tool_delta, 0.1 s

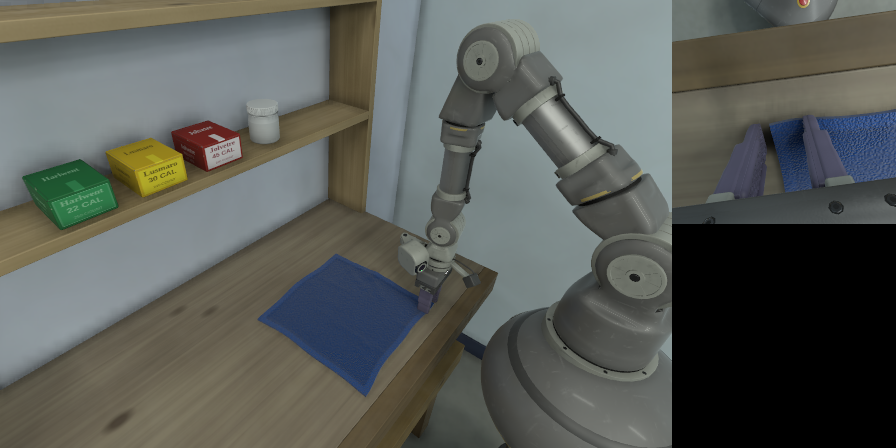R 238 688 656, 0 100 0, -60 0 -80, 36. Camera 703, 1 58 82, 100 -2 0

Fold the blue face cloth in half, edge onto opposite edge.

R500506501500501500477
